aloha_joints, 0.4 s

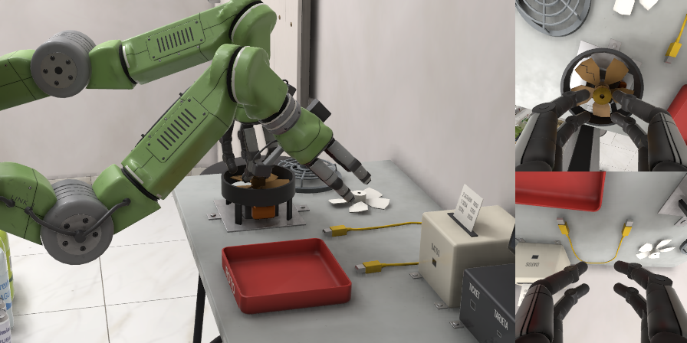R joints -4 14 32 88 36 -110 -55, 685 -151 122, 69 6 -73, -8 100 0, 36, tips 18 -26 147, 18 26 146, -18 26 146, -18 -26 147. L joints -19 21 74 15 124 142 -113, 578 25 87, 1 0 -100, 24 -97 0, 31, tips 18 23 146, 18 -24 146, -18 -24 146, -18 23 146. Torso joints 648. Base. Camera 211 -1291 609, 26 90 -36, 96 -28 0
[-0.337, 0.363, 1.295, 0.269, 2.167, 2.479, -1.964, 0.25, 0.018, 0.023, 0.146, 0.018, -0.024, 0.146, -0.018, -0.024, 0.146, -0.018, 0.023, 0.146, -0.075, 0.245, 0.555, 1.537, 0.626, -1.919, -0.955, 0.29, 0.018, -0.026, 0.147, 0.018, 0.026, 0.146, -0.018, 0.026, 0.146, -0.018, -0.026, 0.147, 0.648, 0.000, 0.000, 0.000]

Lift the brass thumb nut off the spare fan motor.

[-0.316, 0.350, 1.324, 0.246, 2.177, 2.468, -2.585, 0.25, 0.018, 0.023, 0.147, 0.018, -0.025, 0.146, -0.018, -0.024, 0.146, -0.018, 0.023, 0.147, -0.075, 0.244, 0.554, 1.538, 0.624, -1.916, -0.956, 0.29, 0.018, -0.026, 0.147, 0.018, 0.027, 0.147, -0.018, 0.027, 0.147, -0.018, -0.026, 0.147, 0.649, 0.000, 0.000, 0.000]
